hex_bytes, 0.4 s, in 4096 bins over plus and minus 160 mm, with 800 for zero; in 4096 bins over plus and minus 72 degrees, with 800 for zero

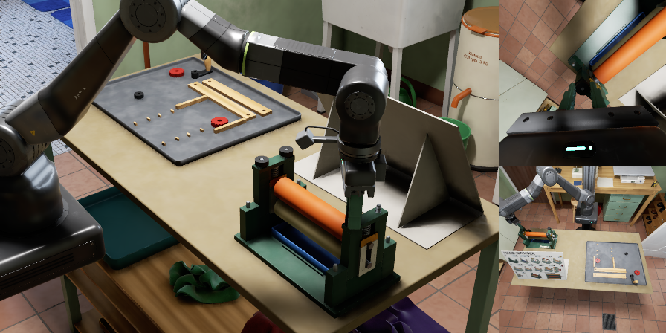R 168 704 1007, 0 100 0, 3 0 100, 27. Base. Camera 890, -1 51 86, 100 1 0

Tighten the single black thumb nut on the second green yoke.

8008008008008008009F3800800800
